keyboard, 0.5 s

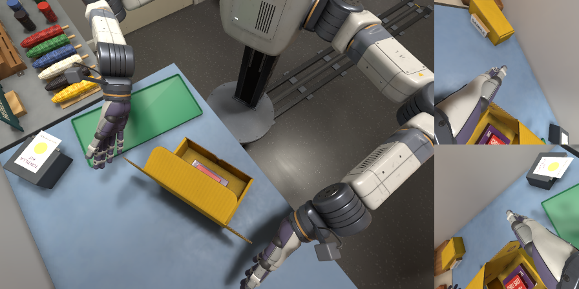R -192 525 164, 50 33 -80, -76 62 -21, 29, tips 55 104 74, 27 142 99, 4 154 102, -18 145 97, -39 120 88. L 61 520 -23, -91 37 17, -7 -56 83, 29, tips 56 -104 75, 27 -143 97, 4 -153 102, -18 -145 97, -40 -123 85. Base. Camera 1537, 5 93 36, 100 -5 0

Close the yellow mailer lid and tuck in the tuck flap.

R> d3 f6 s36 x1 L> a7 f9 s8 i3 q5 j2
